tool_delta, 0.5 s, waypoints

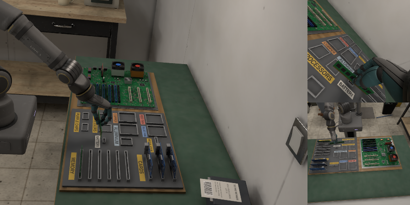R -88 710 1070, 0 100 0, 99 0 12, 0, tips 13 33 105, 21 44 106, 6 46 106. Base. Camera 798, 7 49 87, 99 -13 0

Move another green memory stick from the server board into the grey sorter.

R367478507500499500501t501506499i499497499m499497498 B500500500
